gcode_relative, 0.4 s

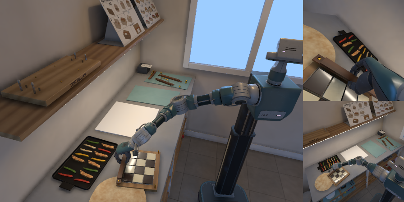R 247 -786 62, -2 -1 -100, -7 -100 1, 19, tips 15 30 124, 23 63 126, 7 64 125, -10 43 56, -22 42 51. Base. Camera 1090 -616 1009, -84 -2 -53, -5 100 3

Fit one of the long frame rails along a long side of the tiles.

G91 G1 X-0.5 Y-0.2 Z-4.9 A-0.2 B-0.9 C0.0 S4.0
